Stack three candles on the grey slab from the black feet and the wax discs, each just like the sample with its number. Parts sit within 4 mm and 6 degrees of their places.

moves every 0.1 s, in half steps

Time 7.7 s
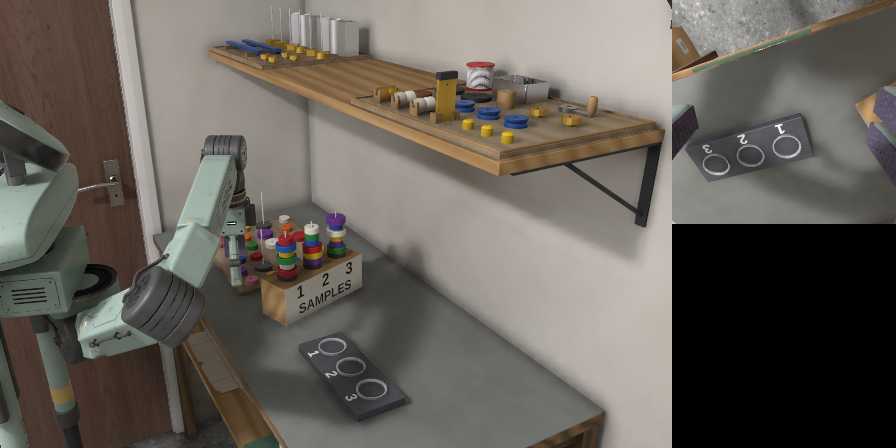C523 R449645537500600501484499599120e437617454

hold
B499502502
B498507506
B496514512
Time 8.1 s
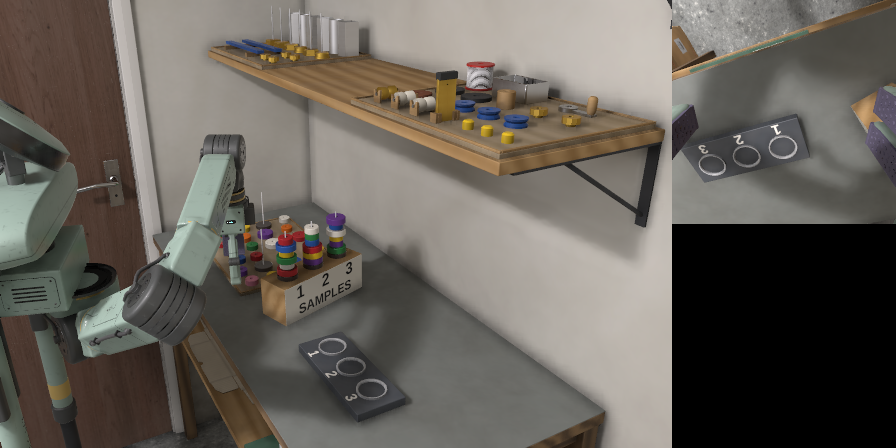C523 R448645540500600501483499599120e436618456

B493521519
B491527525
B489532530
B488537534
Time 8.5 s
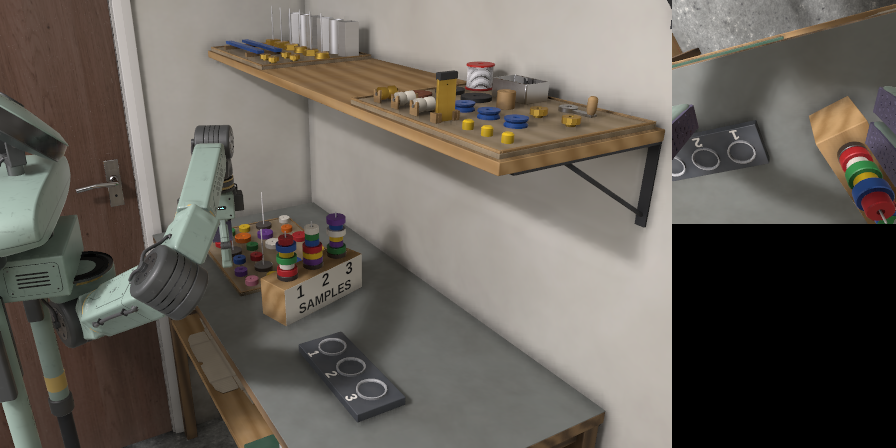C523 R439645560500600501476499597120e434618473

B487539536
B487541537
B486541537
B486540537
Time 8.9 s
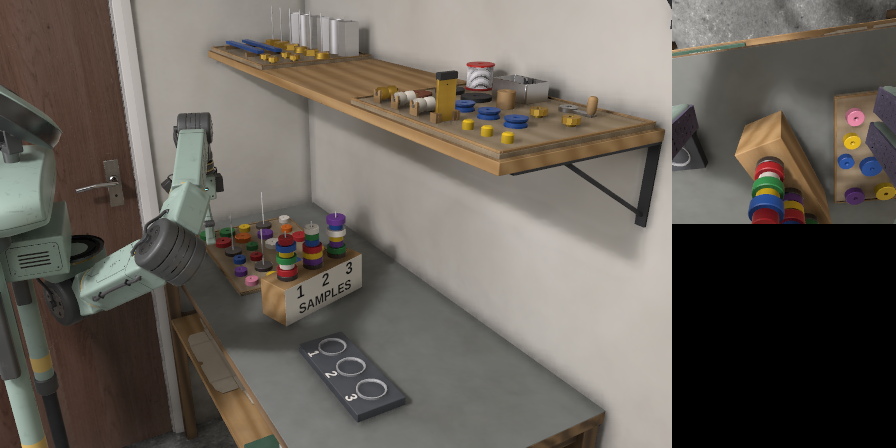C523 R423645588500600500465500594120e428617501

B487538535
B489534532
B491529526
B492524522
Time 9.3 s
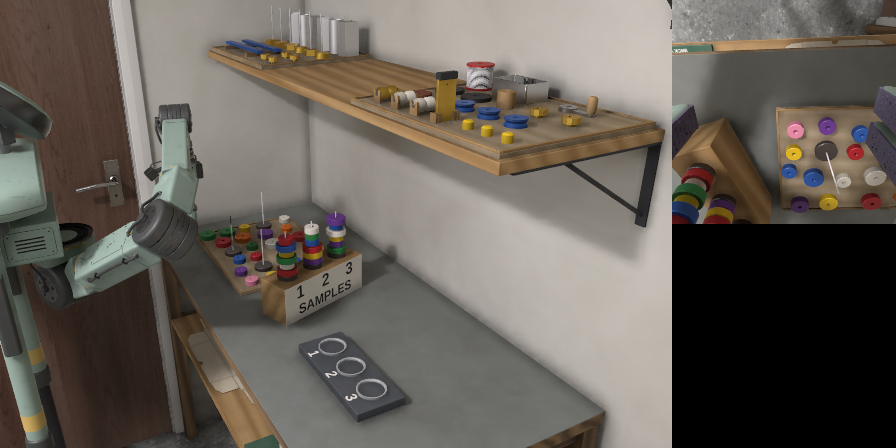C523 R408645609500600500457500590120e420617524

B494517516
B496511510
hold
hold
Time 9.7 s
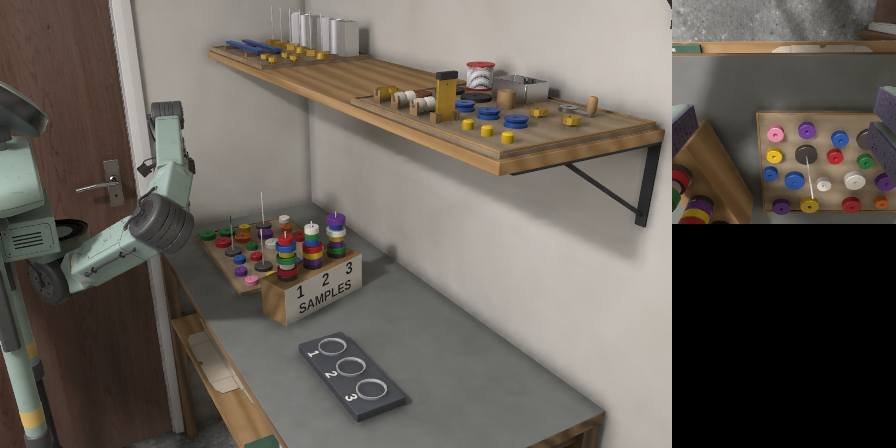C523 R404645615500600500455500589120e417617532

hold
hold
hold
R509504511502502493465
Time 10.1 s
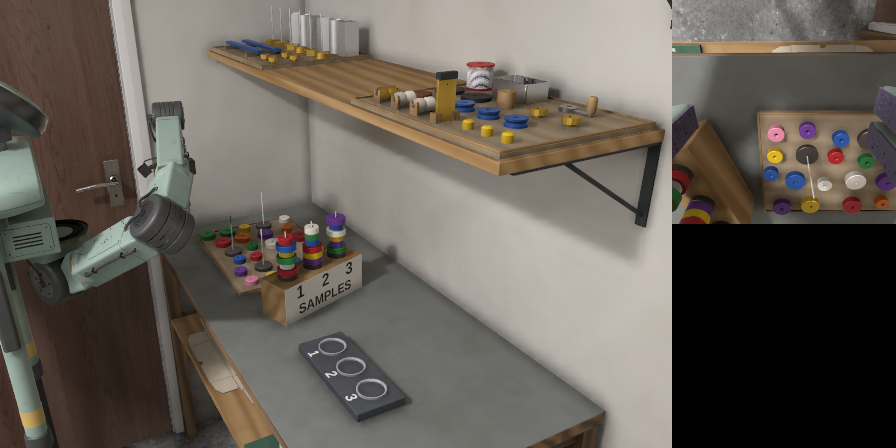C523 R404645615500600501455500589120e417617531

R518510521505506485500
R528516532510512472500
R533520538517516464500
R533520538517516461500e504498507
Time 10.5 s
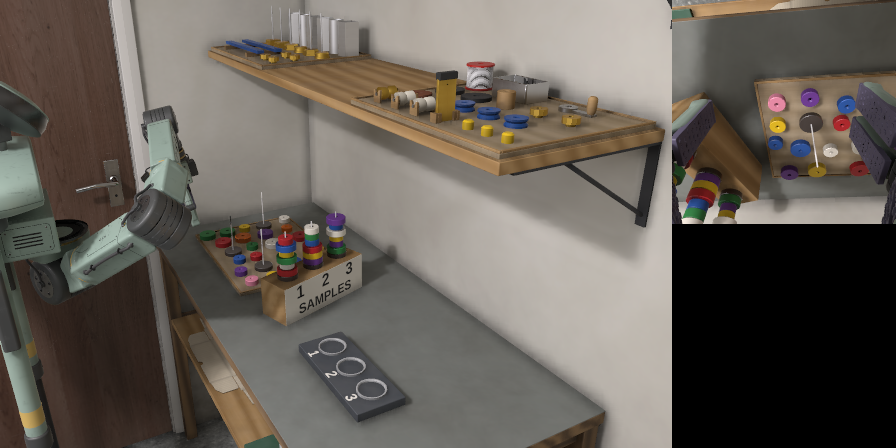C523 R410649621521598507464501593096e416615532

R529518536515514463500e510504515
R525514531512510471500
R520510523508506482500
R511504512503504492500
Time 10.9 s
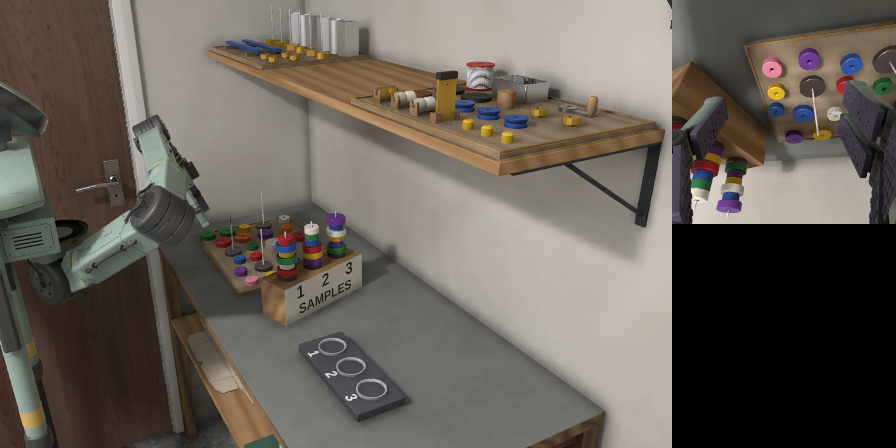C523 R415652627538592512470500595085e417615535

R504502505
R501500502502500499500
hold
hold
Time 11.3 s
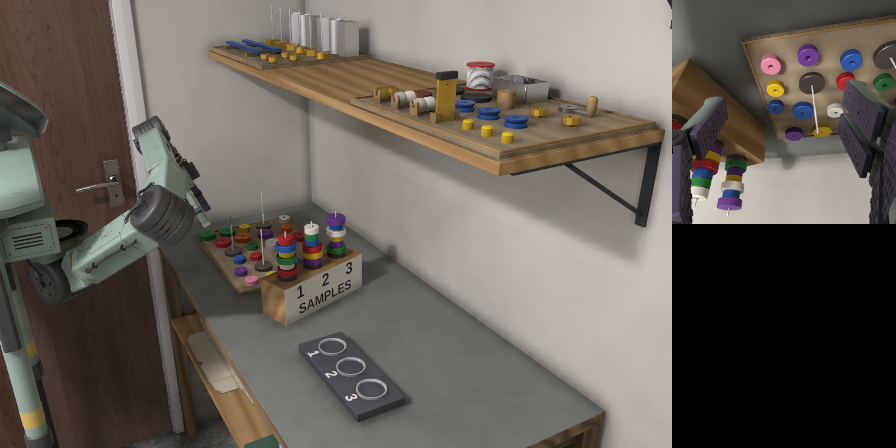C523 R415652627539591512470500596085e417614535

R509514511500502500460e519516515
R521530524500506500460e535530534
R538554544500512500460e534524548
R548570559500516500460e531520560
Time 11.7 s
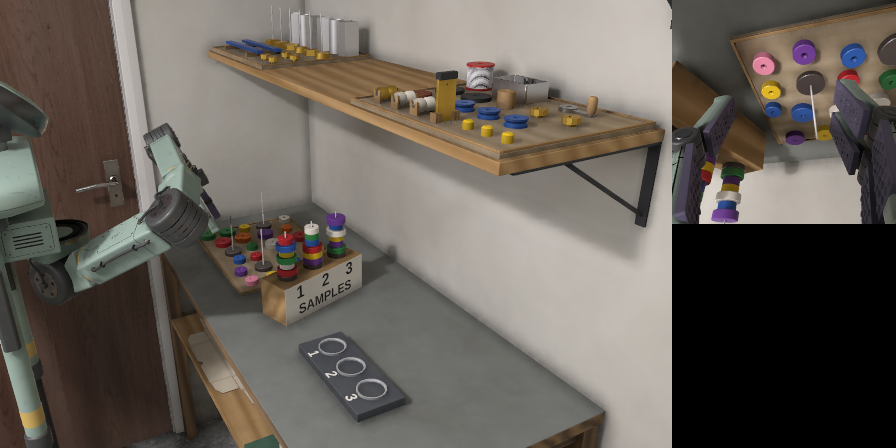C523 R421660634539592509476500597069e422618541

R556580568500520500460e542538575
R559584571502522499465e541544581
R555580566502520499500e531536572
R547566554502514499500e519526555
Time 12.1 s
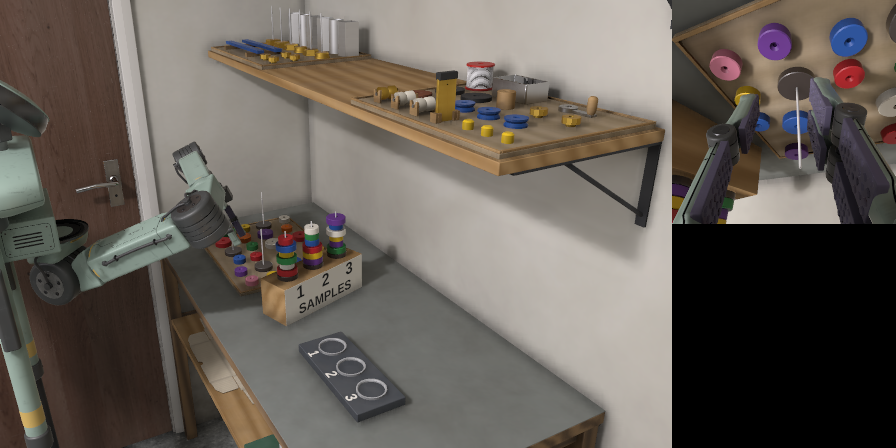C523 R432677648540592503491501600033e429626557

R534546539502508499500
R522530526
R512514514
hold
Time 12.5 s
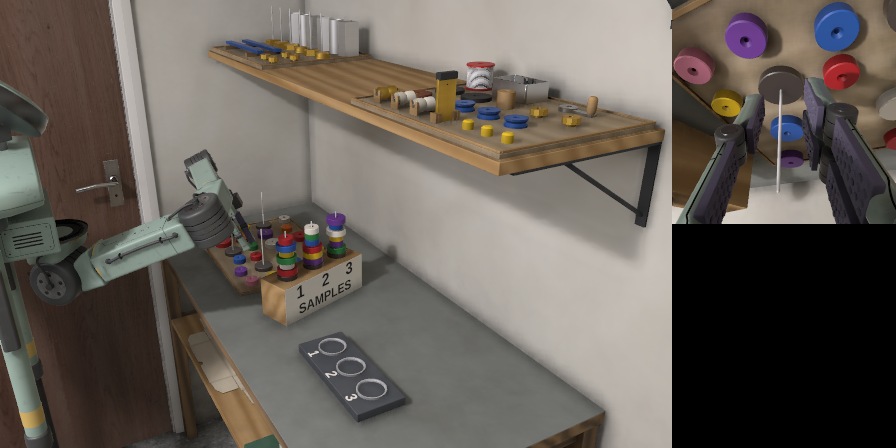C523 R436682652540592502493501600030e431629562

hold
hold
hold
R507512499
R519524497
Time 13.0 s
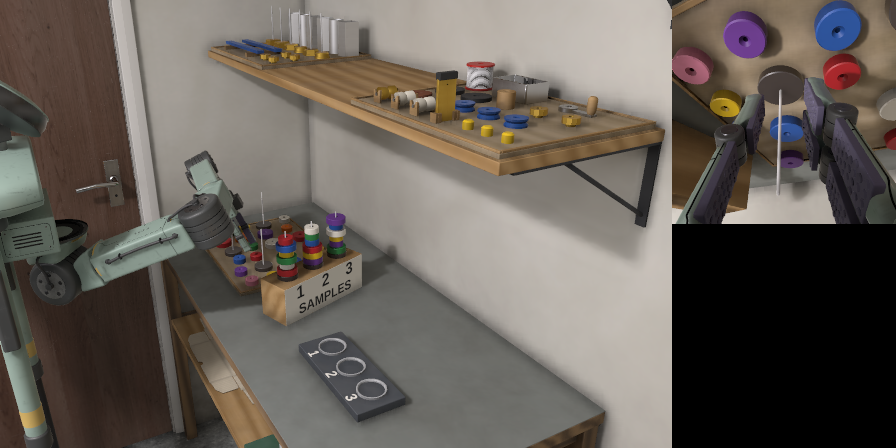C523 R437684652540591503493500600030e431629562

R533534498
R543536500
R541528501
R535518501
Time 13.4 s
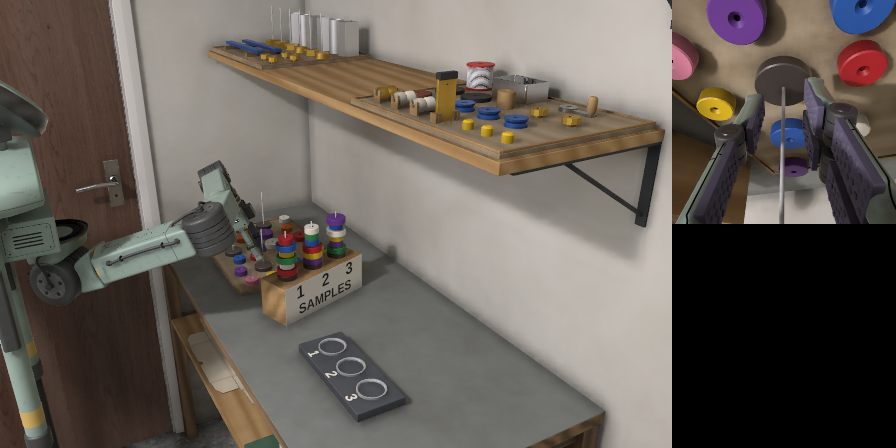C523 R446690652540591503493500600030e433633561

R523510502
R513506499500500500470
hold
hold
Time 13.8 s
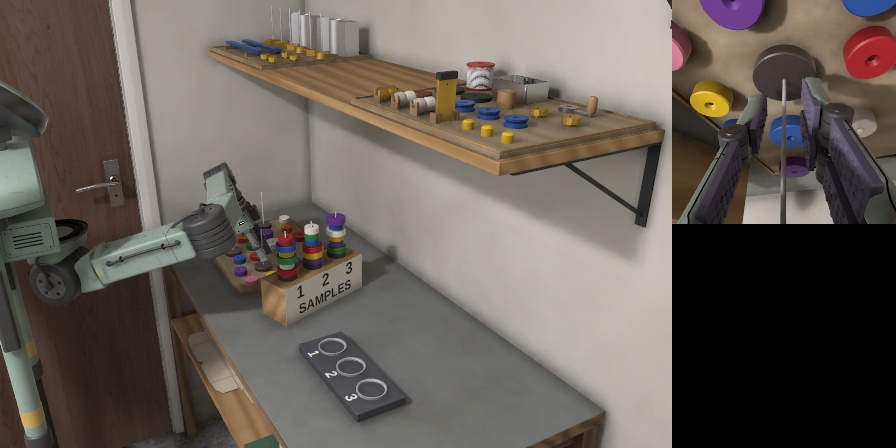C523 R448691652540592503493500600023e433634560

hold
hold
hold
hold
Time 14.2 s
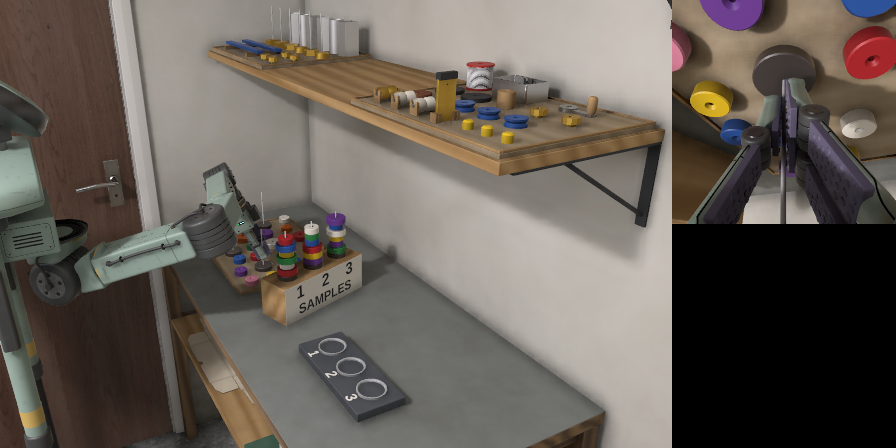C523 R448691652540591503493500600002e433634560

hold
hold
hold
R501496502
R501480502
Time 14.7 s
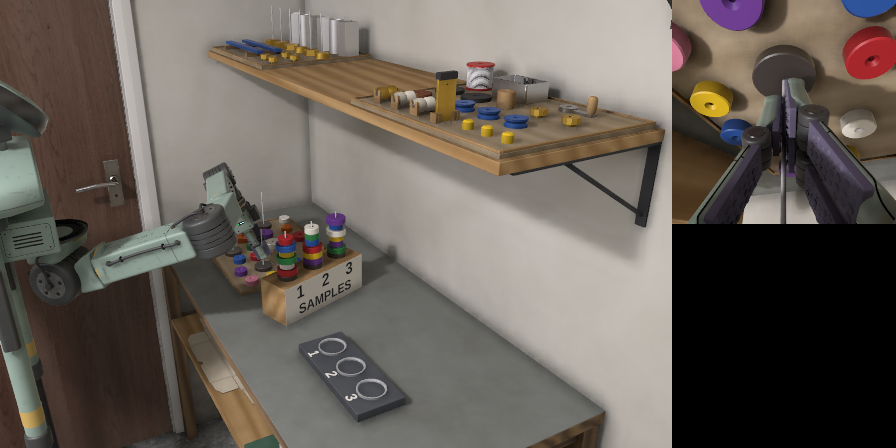C523 R448691652540591503493500600002e433634561

R499458498
R498424489
R496402474
R494408439
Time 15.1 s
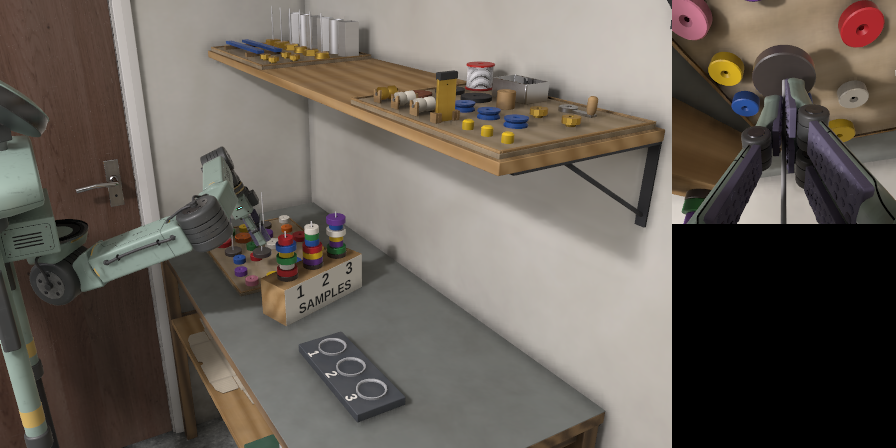C523 R448677650540591503493500600002e430628558

R491426404e474480409
R490452379e469498386
R488472370e464510380
R486484369
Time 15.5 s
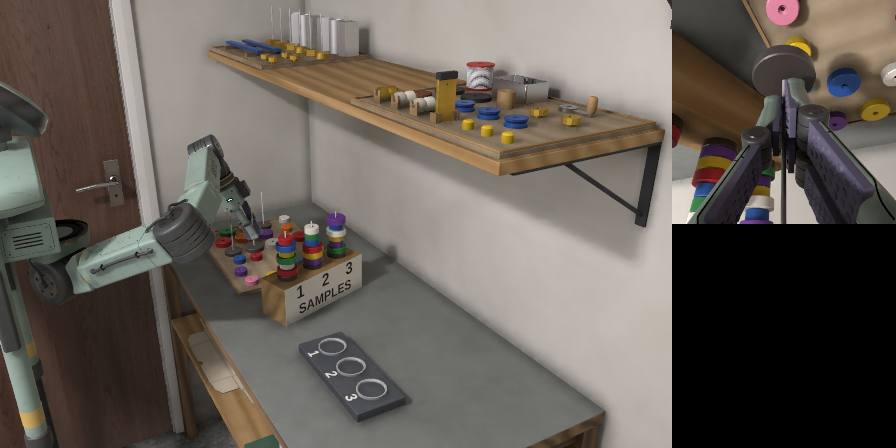C523 R445665627541591504492499600002e424626536

R488488370
R496488368
R506490367e423524387
R522494370e411518395
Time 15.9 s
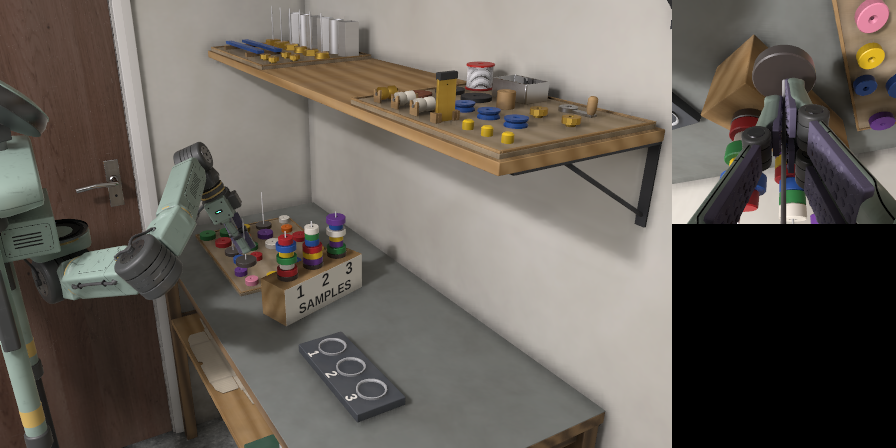C523 R444663600541591503492500600002e411632511

R536496371e414530408
R555502380e433542429
R573506392e438520448
R589510407e458504470
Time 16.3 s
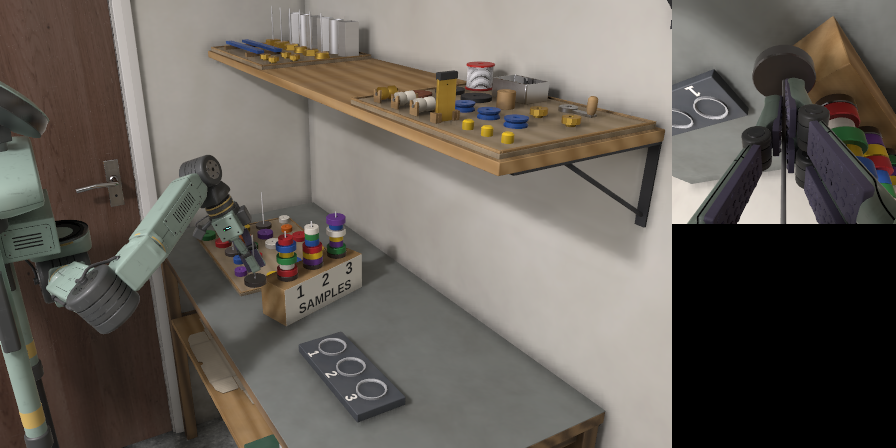C523 R455663575540592503492500600002e395638496

R601512415
R611518427
R617522433
R615528440
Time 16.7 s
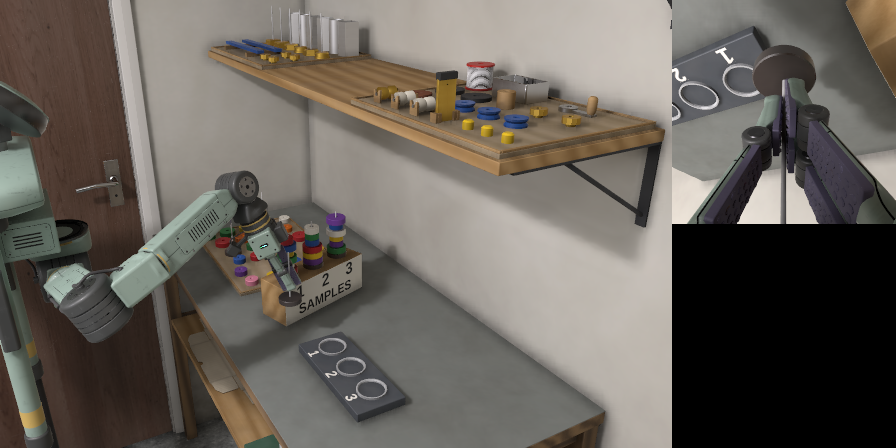C523 R477666559539592503493500600002e395641494

R609538442
R587554453
R560564469
R534558484
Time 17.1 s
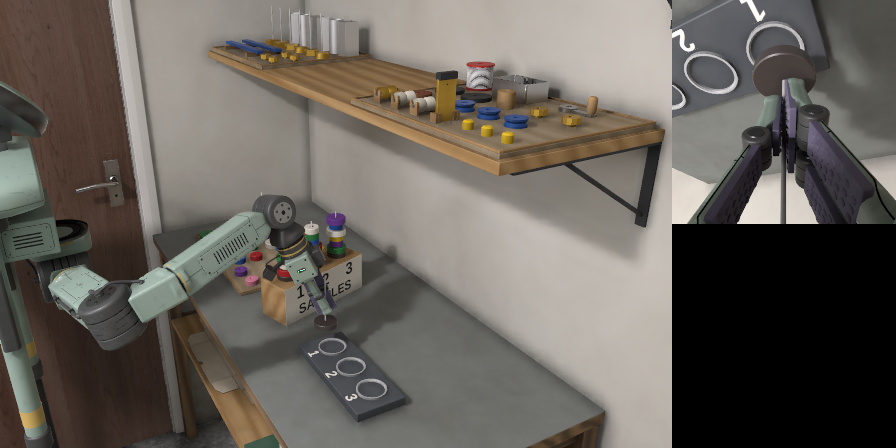C523 R495676548540592503493500600002e400647496

R518544493
R507524499
R501508502
hold
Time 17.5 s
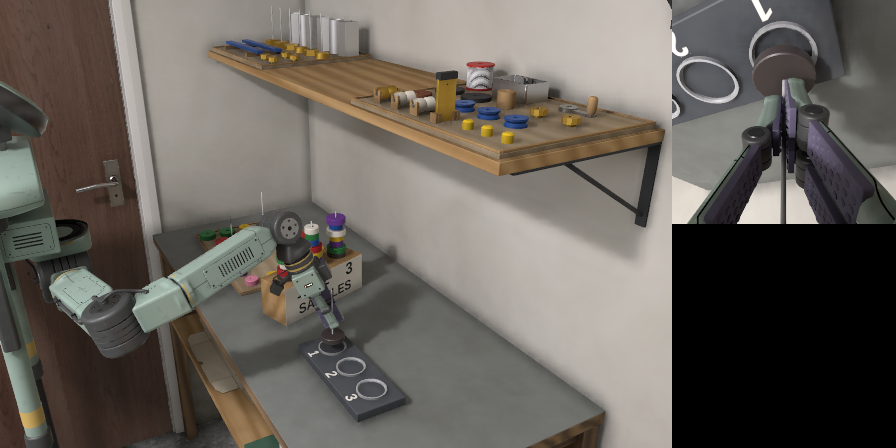C523 R497682547541591503493500600002e401650496

hold
R500510500
R497518500
R497524500
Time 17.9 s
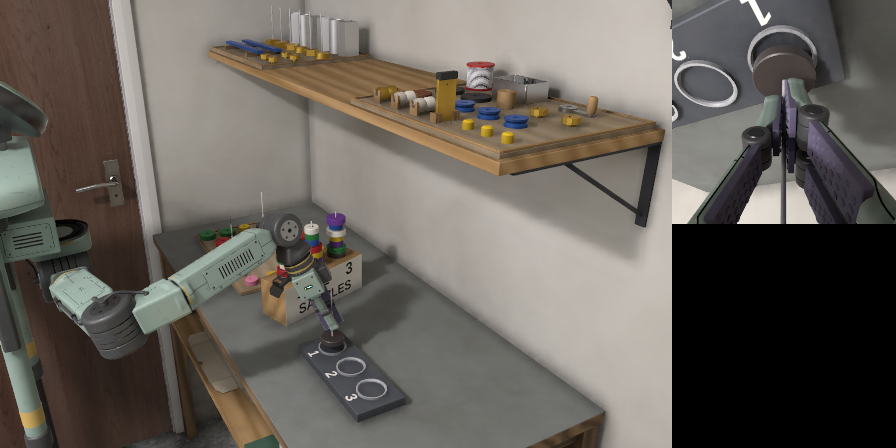C523 R497684547541591503493500600002e400651496

R499522498
R500516500
R500508500500500500517
hold
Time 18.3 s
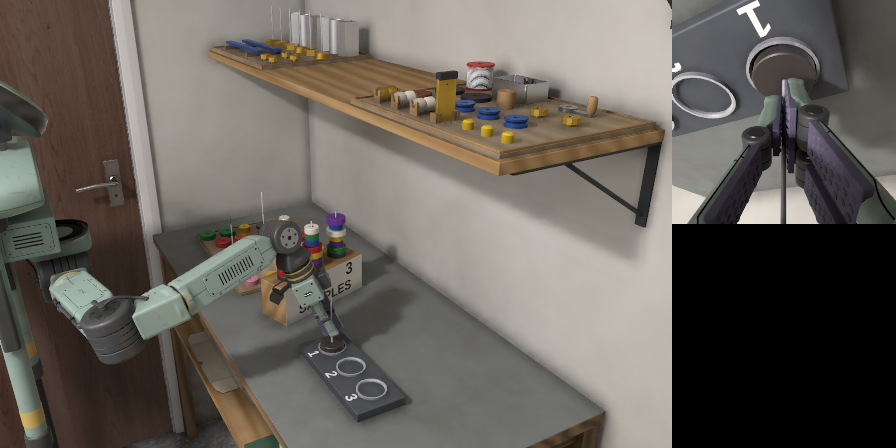C523 R497687547541591503493500600002e400653495

hold
hold
hold
hold
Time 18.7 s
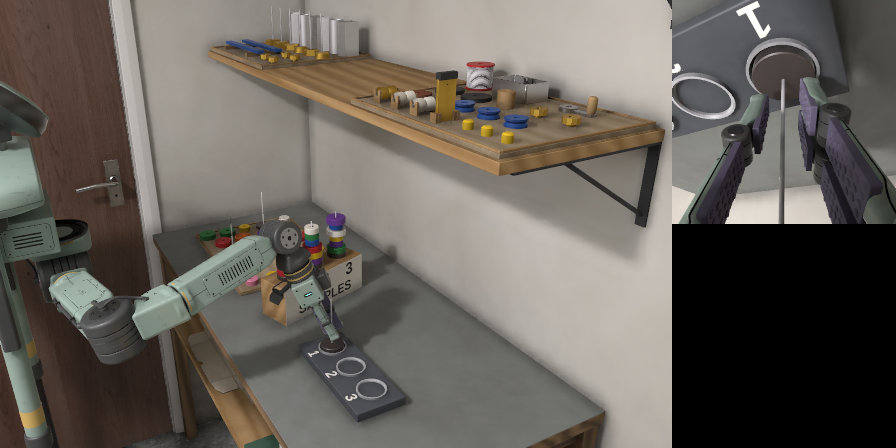C523 R497687547541591503493500600023e400653495

hold
hold
R483488499
R462476502
R434460518
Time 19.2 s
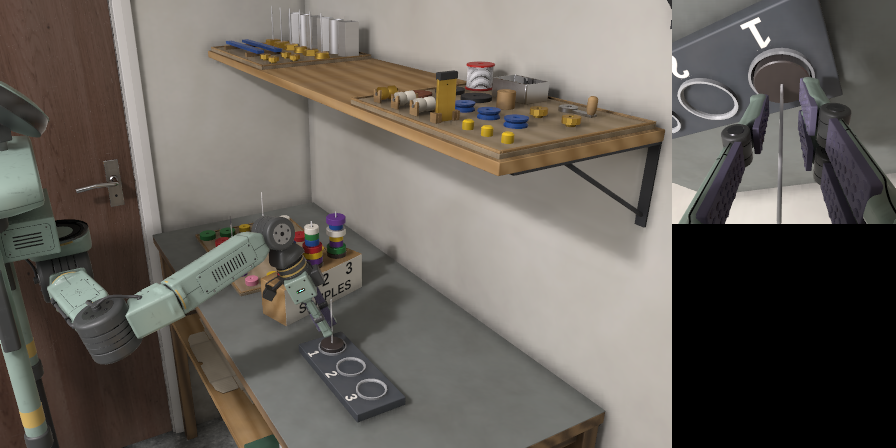C523 R492684548541591503493500600023e398652494

R411452541500502500507
R399452564500504500500e479474492
R397454577500506500500e489468499
R398460581501508502500
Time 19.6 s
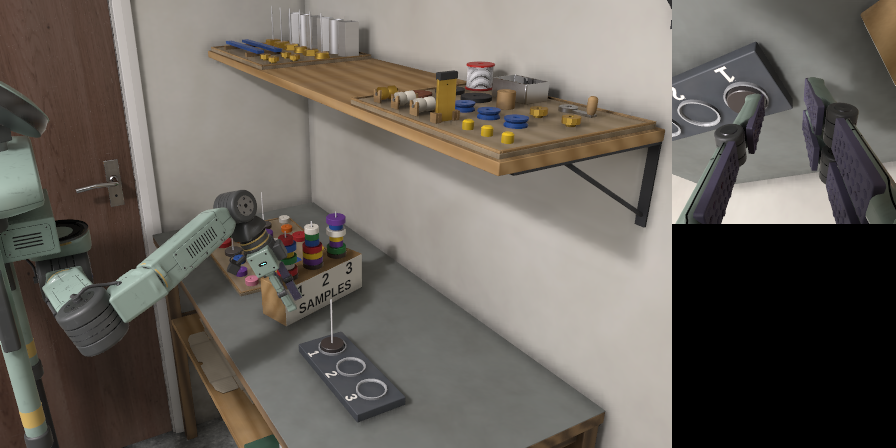C523 R471674561542591501496501600030e393646492

R398460584500508500500
R402464588500508500500
R407468594500508500500
R409474603501510502500
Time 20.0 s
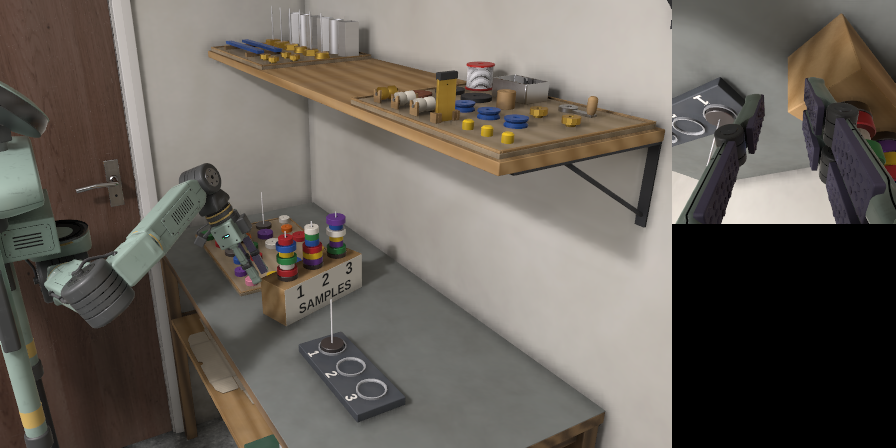C523 R451667580543590498502501600030e395635496

R413482608503510500500
R419490614502510499500
R426496615500510500500e568444602
R431502621500510500500e581460623
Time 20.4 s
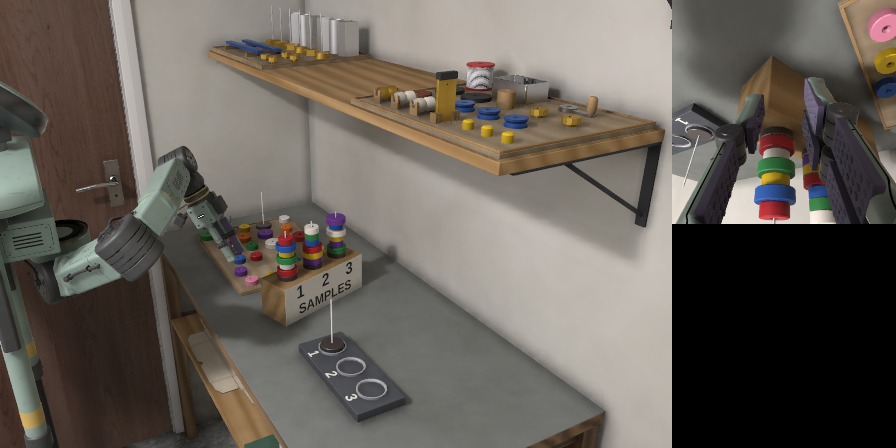C523 R434665603544590495510501599030e406621513

R438506623502510499500e587482639
R440512626502510499500e573480651
R446516624502508499500e562492656
R449520627502508499500e544492660
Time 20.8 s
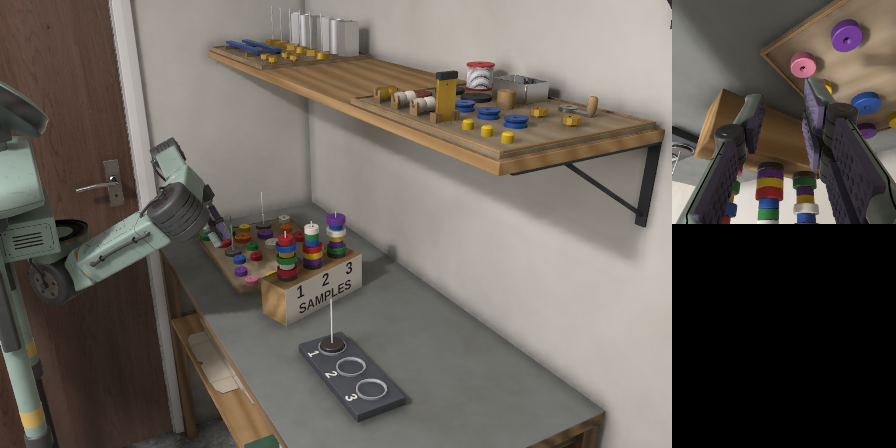C523 R422668630544589492517501598030e422617545

R453522626502508499500e525494656
R455522627502508499500e518514660
R455524627502508499500e506522656
R459528626502506499500e487516644
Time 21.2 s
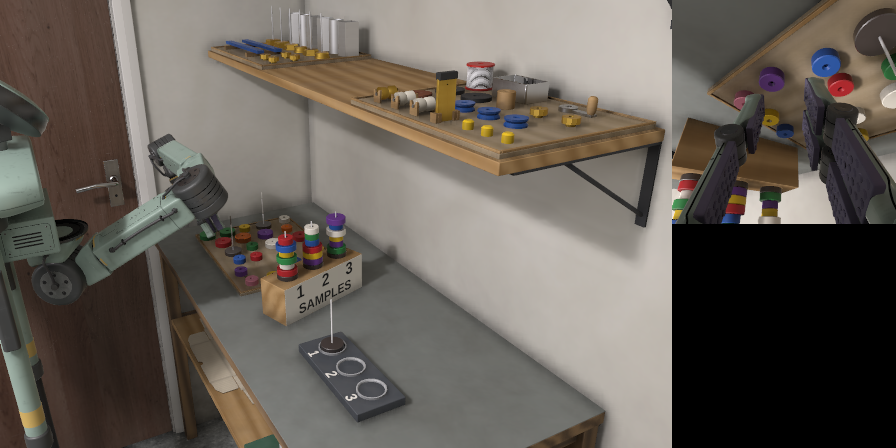C523 R413673656545589488524501597030e426618579

R463528625502506499500e474514634
R475532615502504499500
R494538593502502499500
R510536563
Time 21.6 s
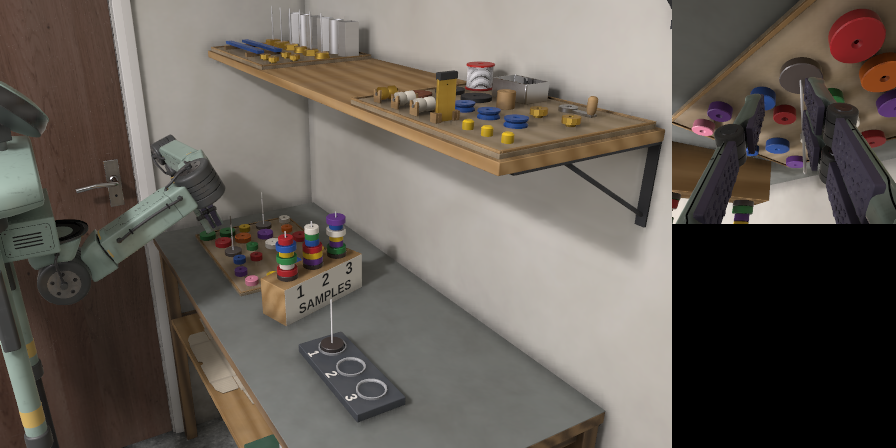C523 R409680678545588486528501596030e420622604

R517528535
R515516514
hold
R503500500
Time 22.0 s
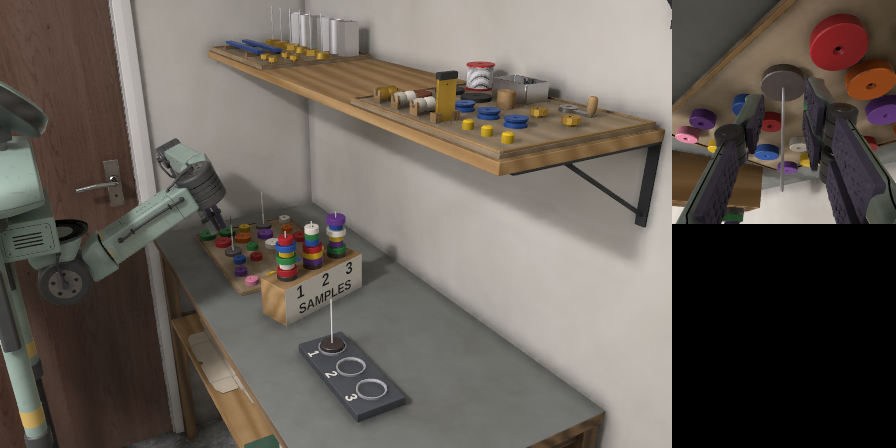C523 R411683681545588487527501596030e420625607

hold
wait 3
R502500499
hold
hold
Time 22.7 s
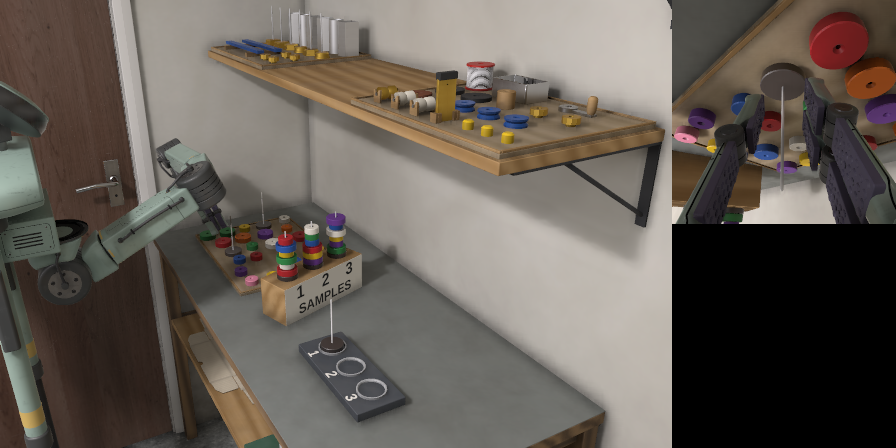C523 R411683681545588487527500596030e420624606

hold
R509512498
R519524494
R533532489
R543532486500502500500
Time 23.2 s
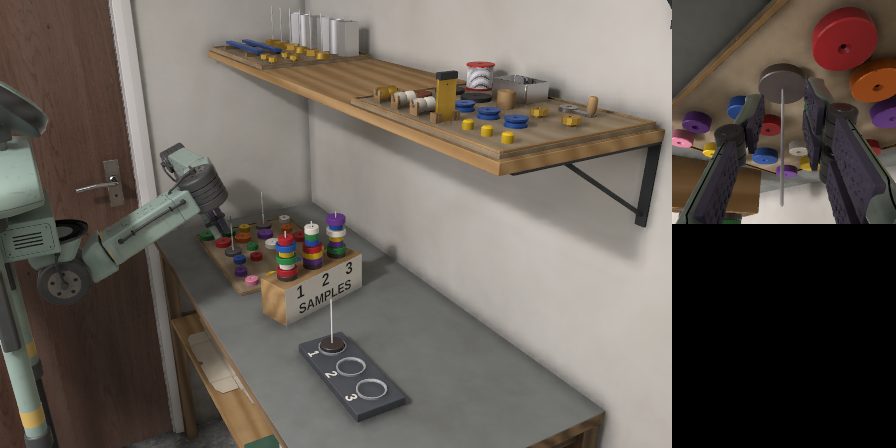C523 R415687680545588487527500596030e422626605

R543528486
R533520489
R523510493
R513504497500500500470
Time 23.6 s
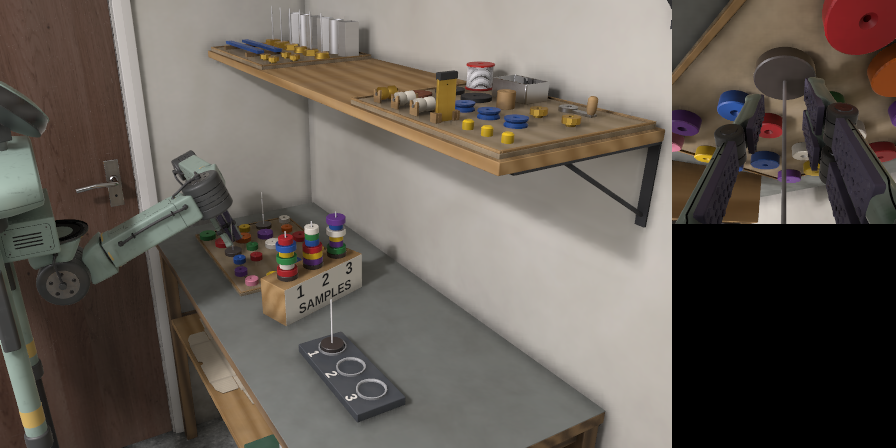C523 R422691677545588487528500596030e425628601

hold
hold
hold
hold
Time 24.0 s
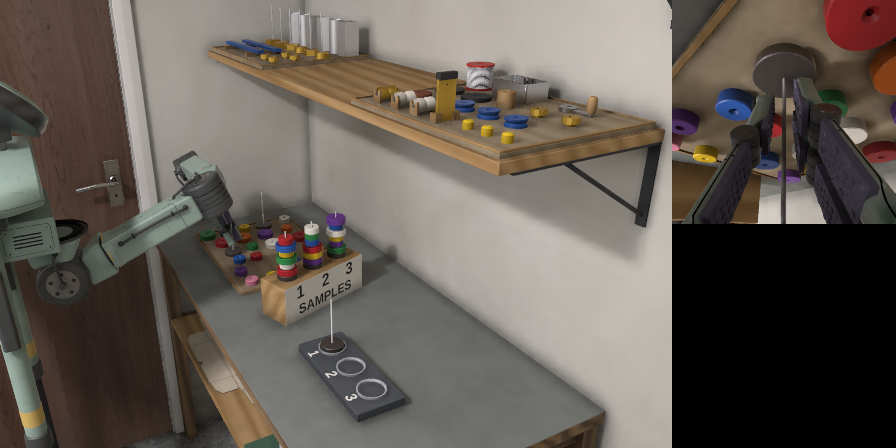C523 R423691677545588487528500596010e425629600

hold
hold
hold
hold
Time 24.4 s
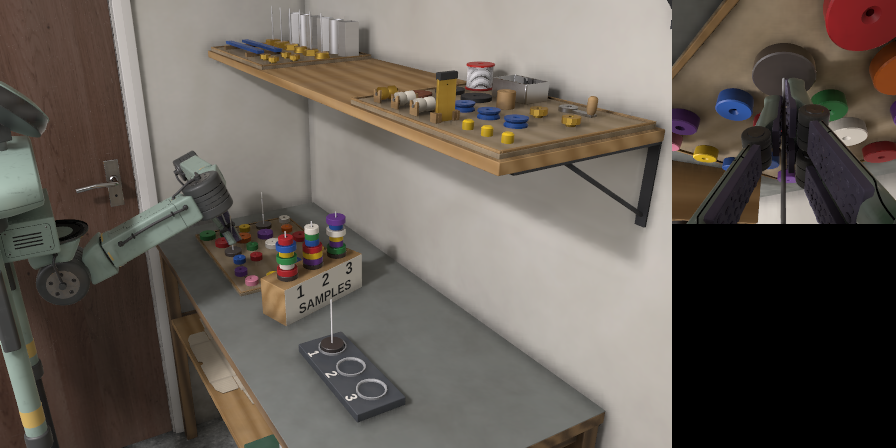C523 R423691677545588487528500596002e425629600

hold
R500496500
R500480500
R500456497
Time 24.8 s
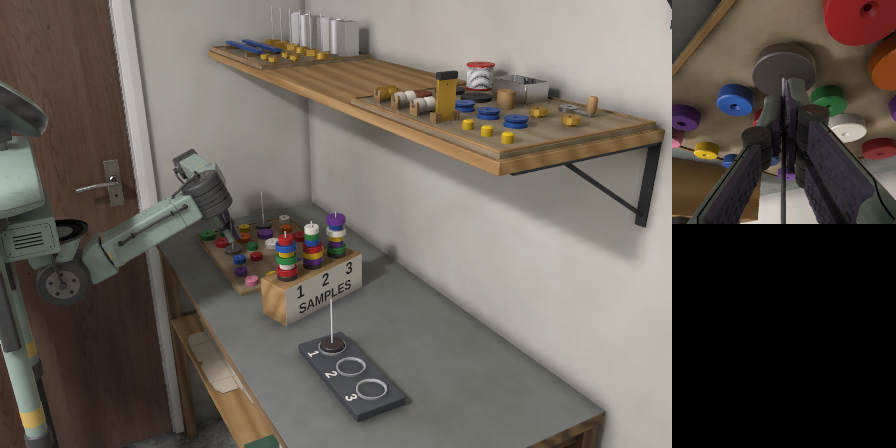C523 R423689677545588487528501596002e425628600

R504422486
R508400469
R514410434
R524432400500500500500
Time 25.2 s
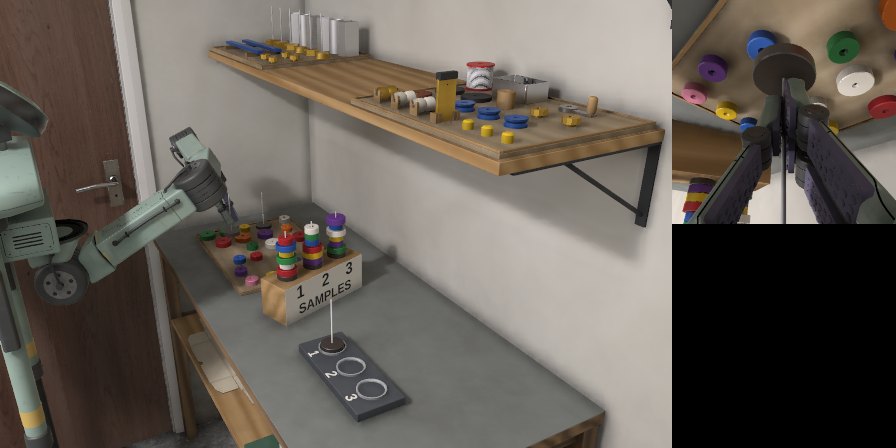C523 R425671668545588487527500596002e423619592

R531460375e516482372
R530478367
R530490367
R530490367
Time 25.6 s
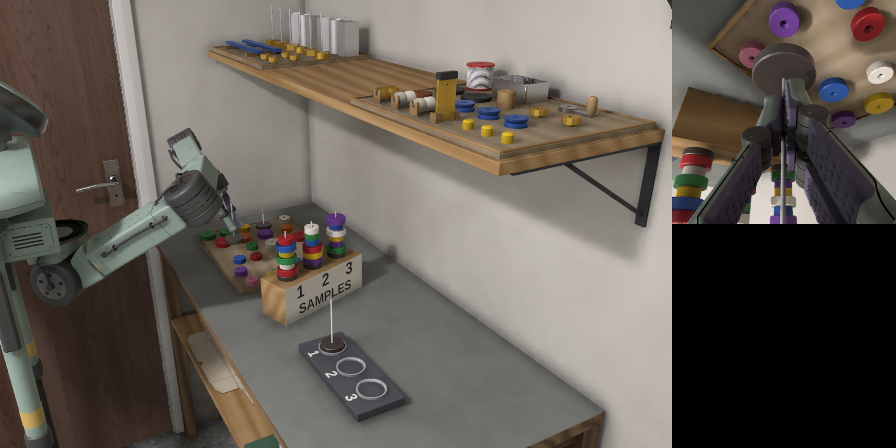C523 R431666641545588488527499596002e425617564

R530492365
R532492366
R535492366
R536490365e462542368
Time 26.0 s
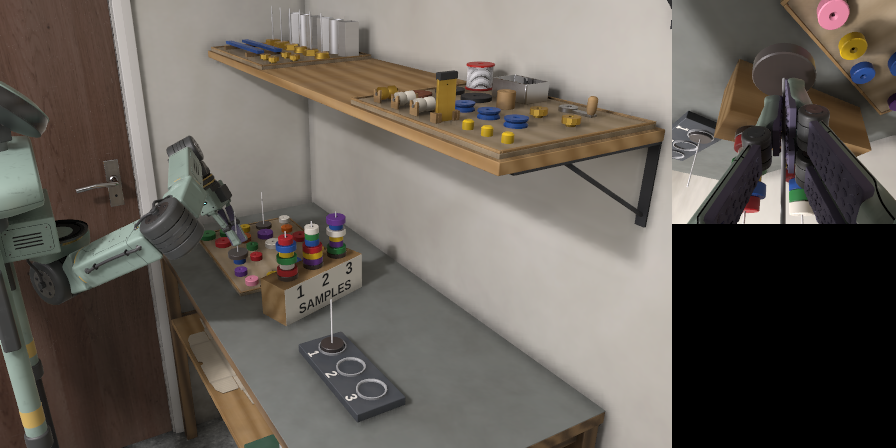C523 R438663613545588488527499596002e420621534

R539490368e446536374
R544490371e424520380
R553488372e419522392
R558486378e418516409
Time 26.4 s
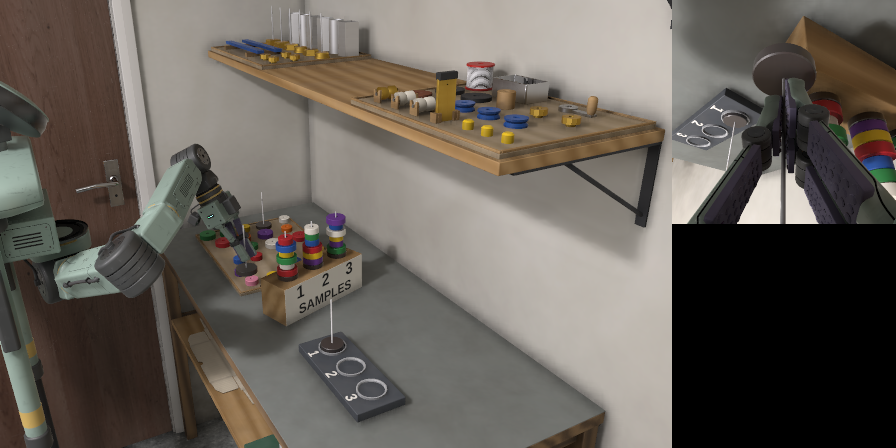C523 R447661586545589488527499596002e407627509

R567486383e420510427
R573484386e437518443
R581484392e460526460
R591484397
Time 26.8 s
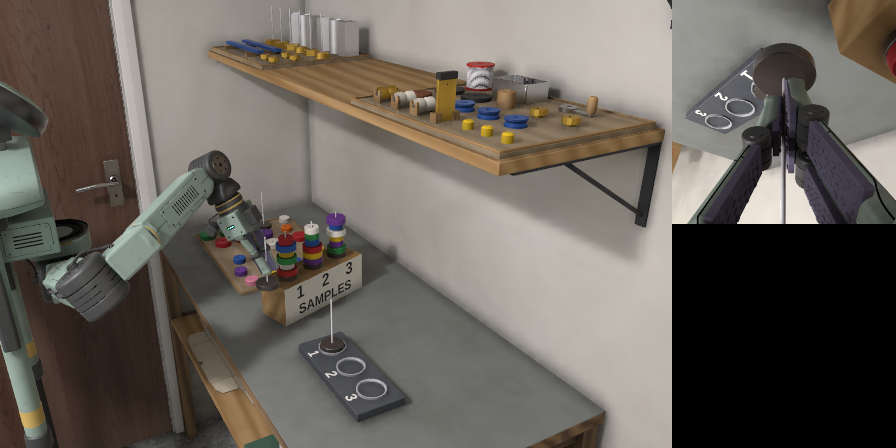C523 R463658562544589488527500596002e393632497

R596484406
R602482413
R605482419
R607484422
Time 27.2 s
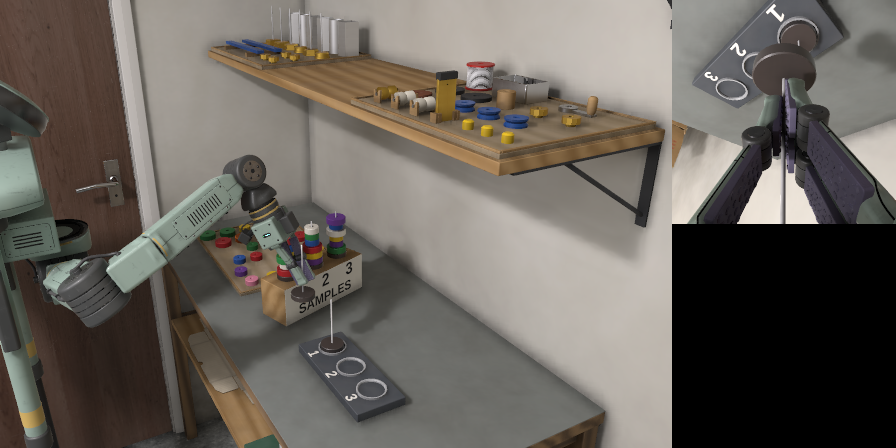C523 R484654544544589488527500596002e394634496

R607500422
R606522424
R580562443
R553596464
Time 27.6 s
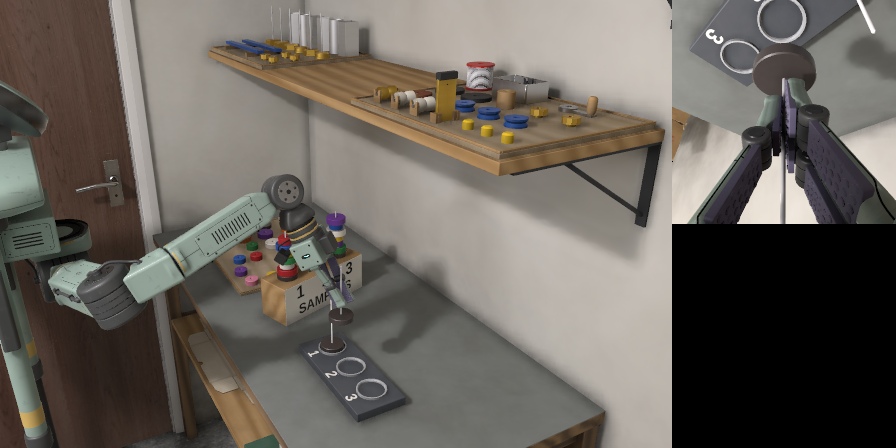C523 R503662529544589487528500596002e400638499

R531612484e507566486
R511602498
R501576504
R498552504
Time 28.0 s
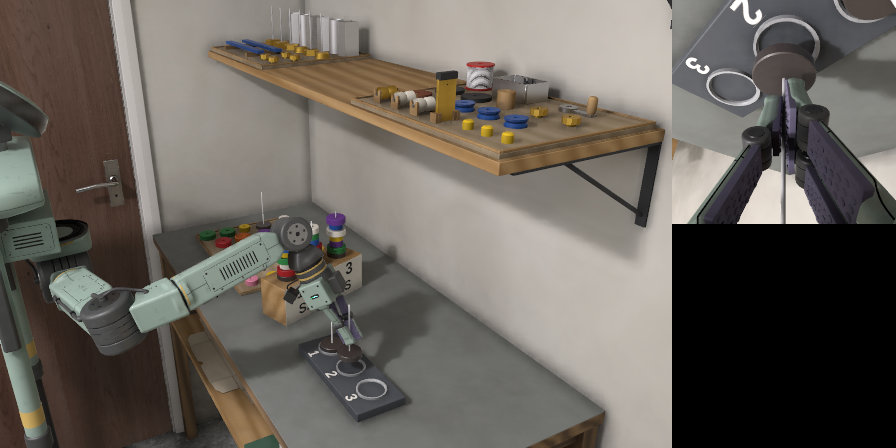C523 R506681528545588487528500596002e400649496

R500524503
R500508503
hold
hold
R501508502
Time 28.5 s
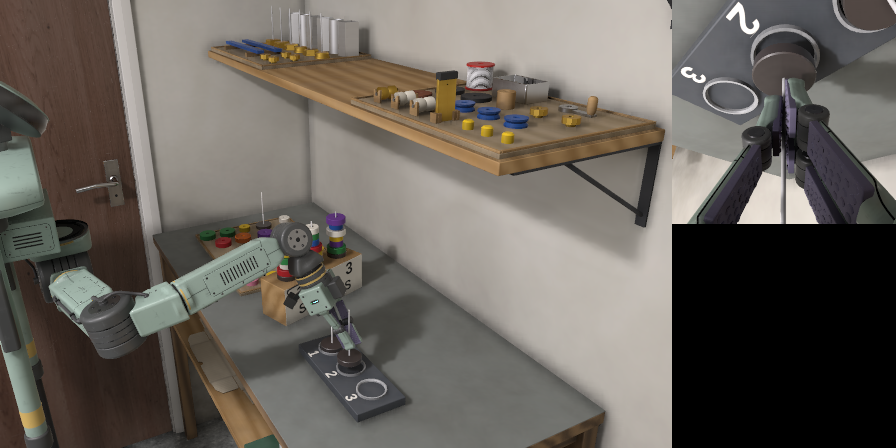C523 R506683528545588487528500596002e400651496

R503518500
R503524500
R502520499
R500514500
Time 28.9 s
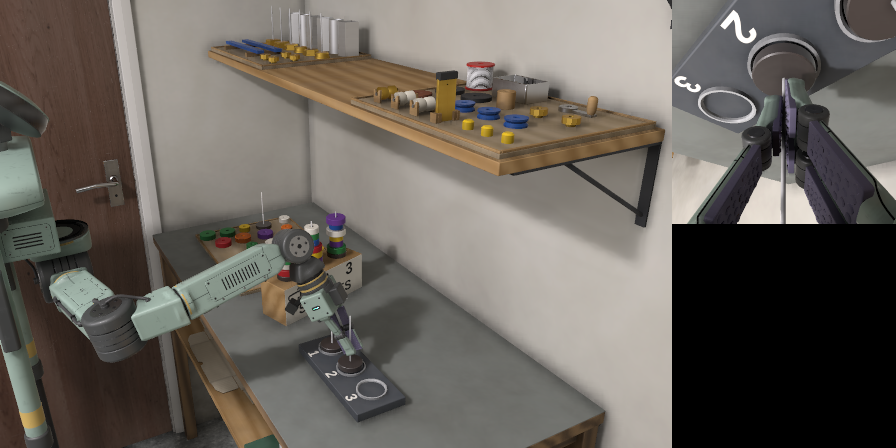C523 R506687528545588487528500596002e400652496

R500508500500500500517
hold
hold
hold
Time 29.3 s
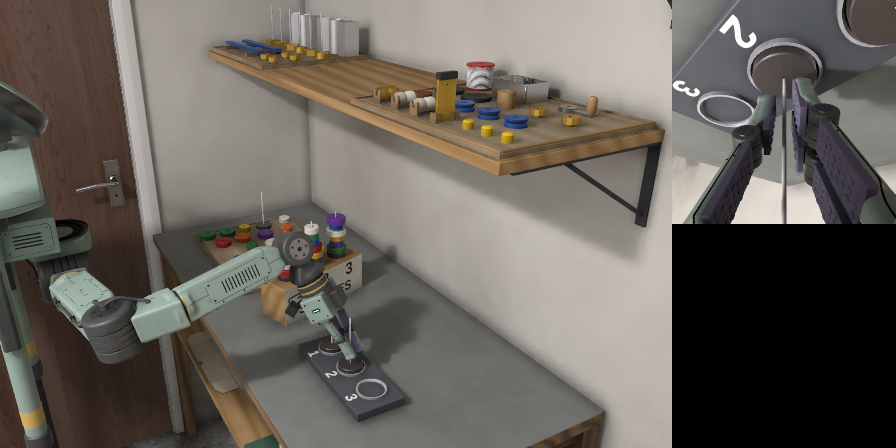C523 R506688528545588487528500596017e400653495

hold
hold
hold
hold
R481492506
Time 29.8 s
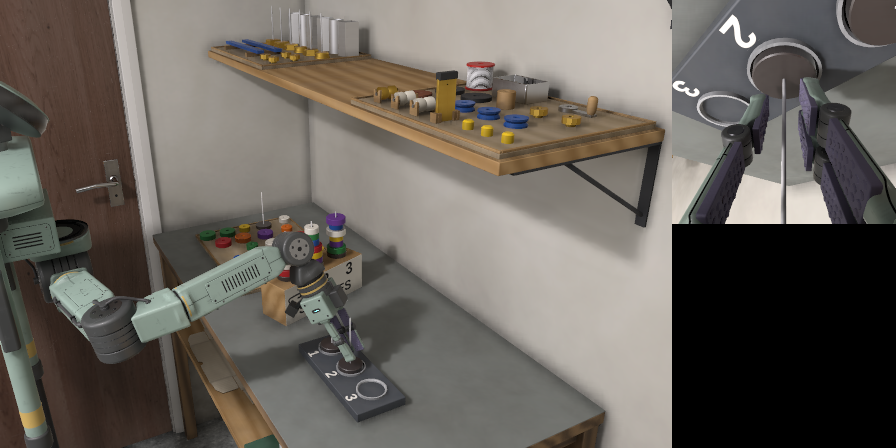C523 R506688528545588487528500596023e400653495

R458484513
R428472523
R404464533500498503507e451486471
R393458548500496503500e455484476
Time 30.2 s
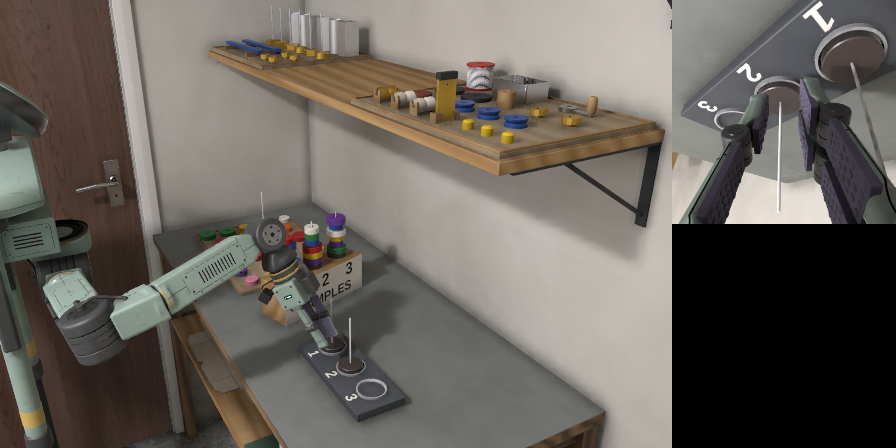C523 R490681534545588487527500596025e392650491

R393458559500494503500
R397458574501492504500
R402460583501492504500
R405460591501492504500
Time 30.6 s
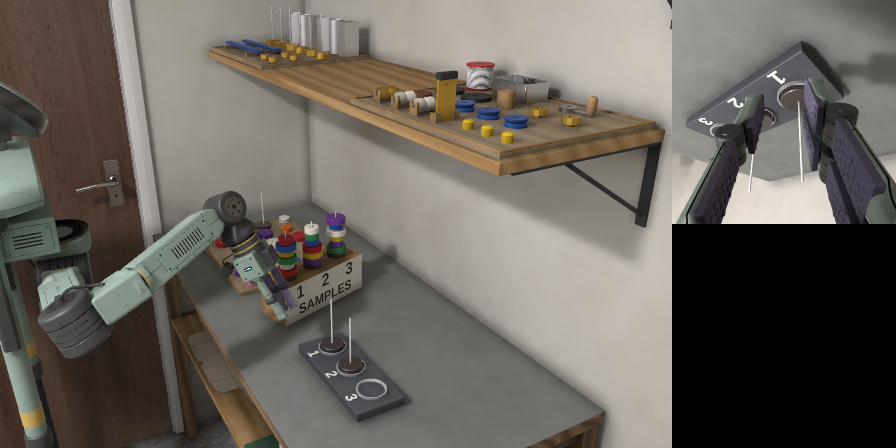C523 R468673550545589490521500598030e386645489

R410462595501492504500
R417464602502490506500
R420468609502488506500
R430476614501488504500
